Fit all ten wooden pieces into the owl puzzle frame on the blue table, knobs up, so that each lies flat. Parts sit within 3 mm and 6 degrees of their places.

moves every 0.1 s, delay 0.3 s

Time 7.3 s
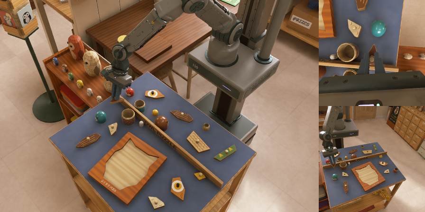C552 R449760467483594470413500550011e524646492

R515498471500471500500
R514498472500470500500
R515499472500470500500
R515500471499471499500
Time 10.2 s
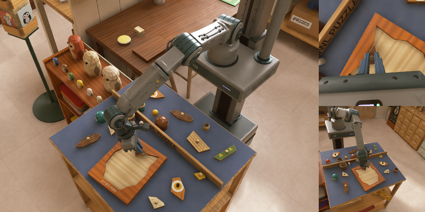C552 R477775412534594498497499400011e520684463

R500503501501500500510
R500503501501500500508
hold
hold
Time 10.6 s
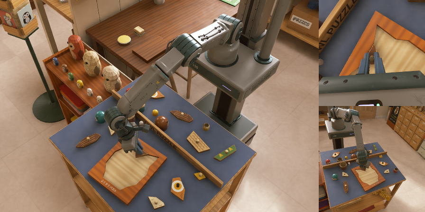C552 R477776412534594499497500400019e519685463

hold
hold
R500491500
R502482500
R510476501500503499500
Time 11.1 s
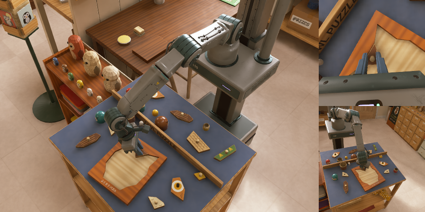C552 R477777412534594499497500400019e520685463

R521476501500508498515
R534482502499513497500
R543489503499516496500
R548494504499517495500
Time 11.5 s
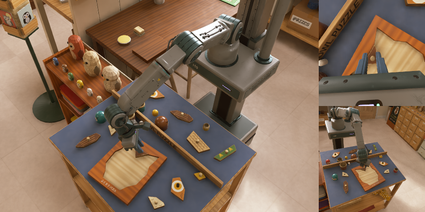C552 R480769412535594498494500400020e523677464

R548496503499518495500
R547497503499518495500
R547498503498518495500
R548498504498518495500
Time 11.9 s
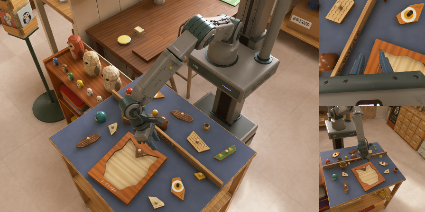C552 R499765413539591487471499404034e534661468

R548499504498518495500
R547499504498517496500
R547500504497517496500
R547500504496518496500
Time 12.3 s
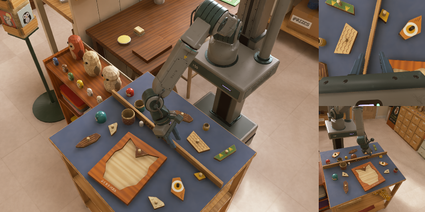C552 R519764415540588474446500416034e543650473

R547500504496518496500
R547501504497518497500
R547502504496518497500
R546504504496517497500e520492503
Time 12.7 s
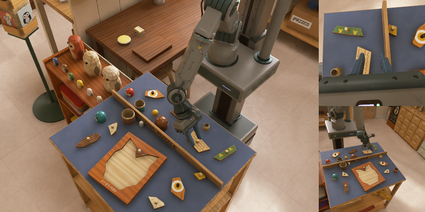C552 R539764416536584460426500433034e550642480

R541507504497516498500
R528510502498511499500
R513511501498506500500
R502508500
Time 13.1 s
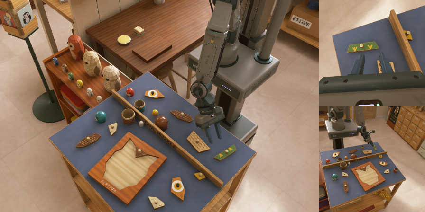C552 R559766418528580447411500453034e558638482

hold
R500500500
hold
R500500499
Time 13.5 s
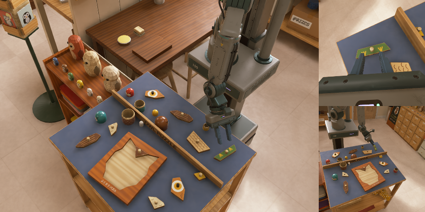C552 R565770419524579443408499461034e562640478

R502504495
R505510489500500499500
R507515484
R506518483e508517479
R504516489e511515482
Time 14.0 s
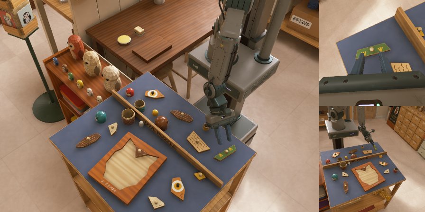C552 R565771417524579443408499461034e562642476

R502512494e510511487
hold
R500502500
hold
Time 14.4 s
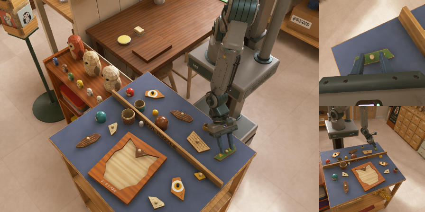C552 R568778411525579443408500461034e565648468

R500500500500500500466
hold
hold
hold
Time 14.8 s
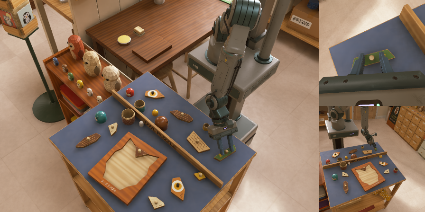C552 R568779411524579443408500461034e566649468

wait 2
R500489500
R497478500500501500500
R484469497500505500500
R471468492500509500500
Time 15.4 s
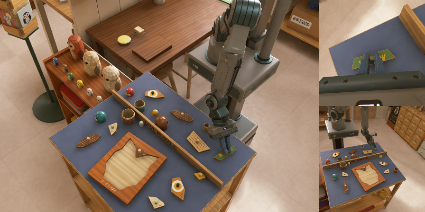C552 R568778411524579443408500461011e566647469

R459475488500512500500
R452484486500514500500
R448490485500516500500
R447493485500516500500
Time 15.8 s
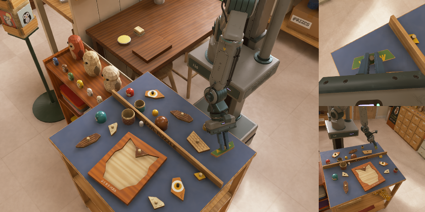C552 R559766409519579441405500469011e561640479

R447496486500516500500
R447497486500516500500
R448497486500516500500
R448498486500516501500
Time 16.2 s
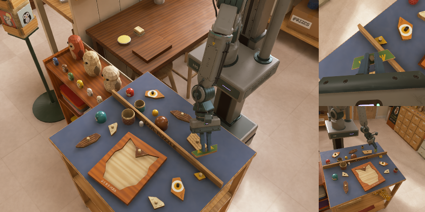C552 R537762403506579439400501491011e554641479

R448498486500516501500
R448499486500516500500
R448499486500516500500
R448501486500516500500e458517506
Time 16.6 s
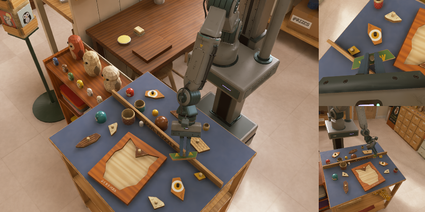C552 R515761396491579439401500515011e546645477

R448501485500516501500e447522512
R446500486500516500500e451525511
R447500486500516500500e464527504
R450502486500515500500
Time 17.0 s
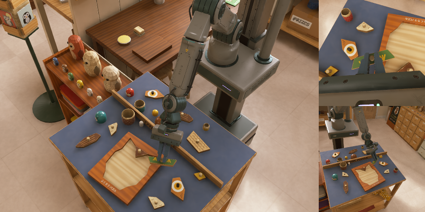C552 R493761390477579444408500538011e528652480

R450504486499515501500
R450506486499515501500
R454512487500514501500
R460517489500512500500
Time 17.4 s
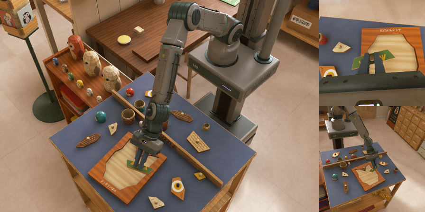C552 R470762384465579451419500559011e515665480

R476519492500507500500
R491516496500503501500
R500509499
R501503500
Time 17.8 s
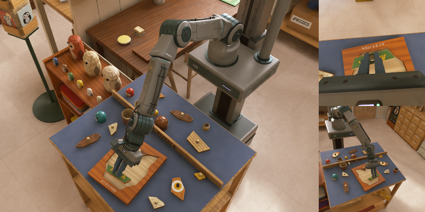C552 R452768380456580458432500573011e510680474

hold
hold
R501501500
R500503501
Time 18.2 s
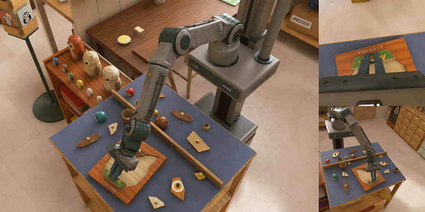C552 R451771379455579459433500574011e510681473

R500506501
R500508500
R499508499
R498506498
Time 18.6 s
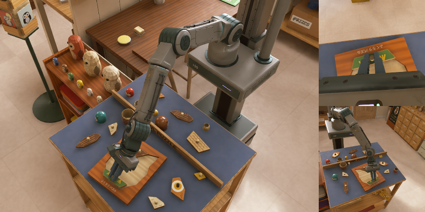C552 R451773380455579459433500574011e510682472

R499503499
R500502500500501500510
R500501500500501500508
R500501500500500500500
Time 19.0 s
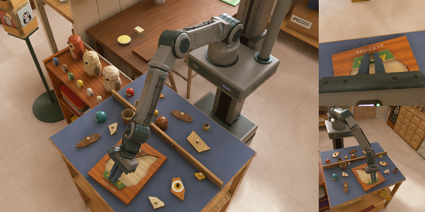C552 R451775379455579459433500574011e510684471

hold
hold
hold
R500491500
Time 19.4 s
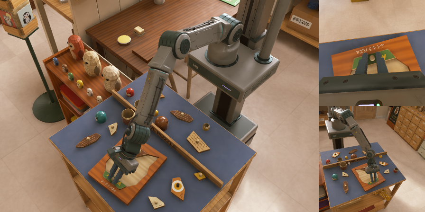C552 R451776379454579459433500574019e510684471

R501482502
R504476511500504500500
R508477521500508500515
R513483534500513500500
R515490545501517499500
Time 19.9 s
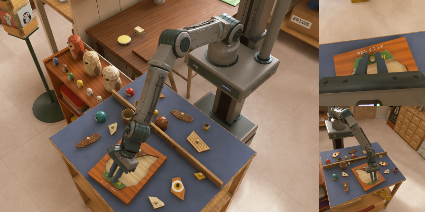C552 R451771380454579459433500575019e511679473

R517494550501519499500
R517496552501519499500
R518498551501519499500
R518499551501520499500e523478505
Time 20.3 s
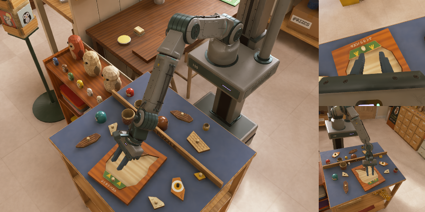C552 R456765395448579469450500586034e523663474

R518500551501520500500e520480506
R519500551501519500500e518482507
R519500551501519499500e517483508
R519500551501519499500e514485508
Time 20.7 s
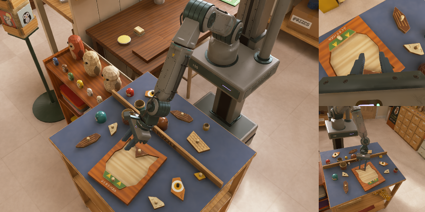C552 R464764417442580485476500597034e533652476

R518500551501519499500
R519501551500519499500
R519501550500520499500
R519501550501520499500
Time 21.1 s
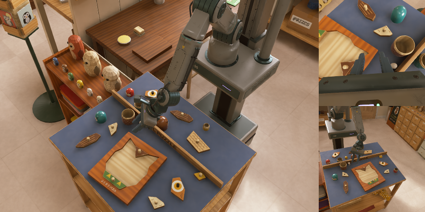C552 R472763438441581501503500600034e540645480

R519502550501519499500
R519502551501519499500
R519502551500519499500
R519502549500519500500
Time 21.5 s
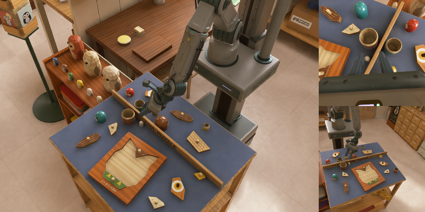C552 R480764460445581518531500595034e543641484

R519505548500518500500
R517507544500516499500
R512510531501511499500
R506512516501506499500
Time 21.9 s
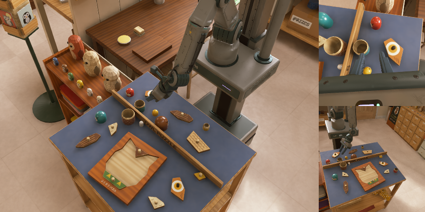C552 R488765481452582532556501583034e545637488

R502509505
R500503501500501500500
hold
hold
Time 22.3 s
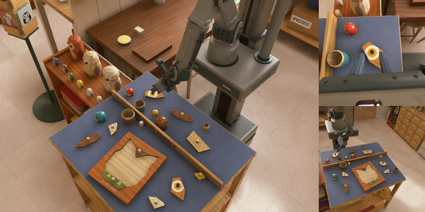C552 R492769492458582538567500575034e543639487

R497505502
R493511505
R490517507
R490519507
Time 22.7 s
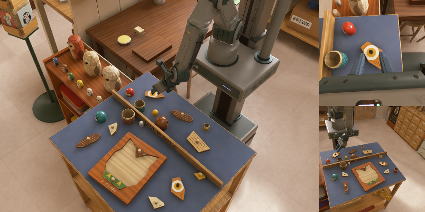C552 R492769492458582538567500574034e543640486

R493516505
R496511502
R499505501
hold
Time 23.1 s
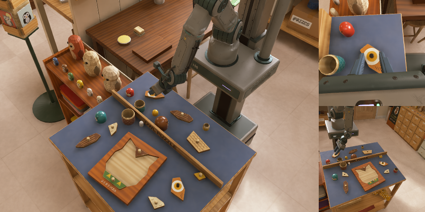C552 R488777495458582539567499574034e539645480

hold
R500500500500500500466
hold
hold
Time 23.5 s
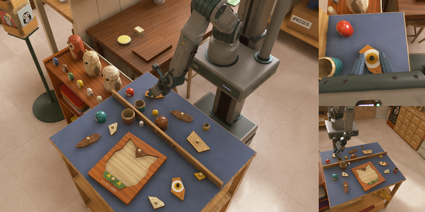C552 R487779495458582538567500574034e538647479

hold
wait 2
R500493500
R500483499500499500500
R499469495500497500500
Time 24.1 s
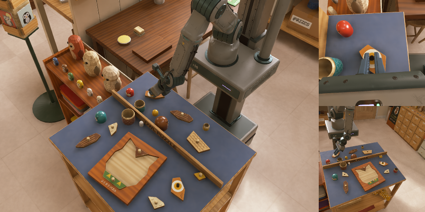C552 R487779495458582539567500574011e538647479

R497460489500493500500
R492462477500485500500
R489470465500476500500
R486479457500472500500
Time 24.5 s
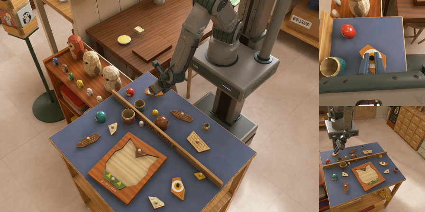C552 R487769494456582537564500576011e543638489

R486487455500471500500
R486492455499470500500
R487495455499470500500
R487496455499470500500
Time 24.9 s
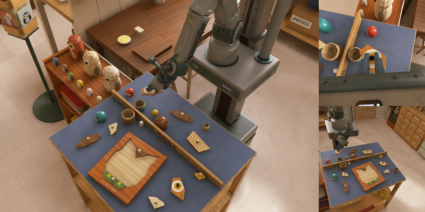C552 R482758479447582520535499594011e547633495

R487498455499470500500
R487499455499470500500
R488500456500470500500
R488500455500470500500
